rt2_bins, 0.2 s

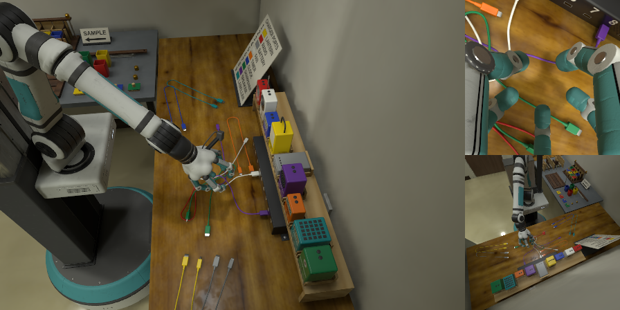R 544 -168 119, 54 2 -84, -38 -89 -26, 52, tips 0 -34 147, 32 -10 147, 20 28 147, -20 27 147, -32 -10 147. Base. Camera 509 -710 906, 9 62 -78, 99 -13 1

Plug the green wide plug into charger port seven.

0 123 121 128 102 137 174 171 128 128 128 128 128 128 128 128 128 128 128 128 128 128 128 128 128 128
